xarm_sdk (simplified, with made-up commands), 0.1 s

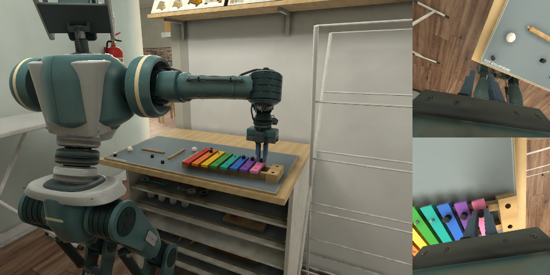R 332 -507 66, 0 0 -100, -19 -98 0, 14. L 318 203 129, 0 0 -100, 0 -100 0, 28. Base. Camera -698 -621 460, 91 30 -29, 30 -95 -2
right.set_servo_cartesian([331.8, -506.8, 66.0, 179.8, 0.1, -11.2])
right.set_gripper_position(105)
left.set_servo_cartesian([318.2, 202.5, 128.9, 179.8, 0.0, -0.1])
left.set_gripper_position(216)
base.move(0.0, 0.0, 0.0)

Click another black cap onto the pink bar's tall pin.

right.set_servo_cartesian([331.9, -506.9, 64.9, 179.9, 0.1, -11.1])
right.set_gripper_position(182)
left.set_servo_cartesian([318.3, 202.2, 128.6, 179.8, 0.0, -0.1])
base.move(-0.1, 0.1, 0.0)
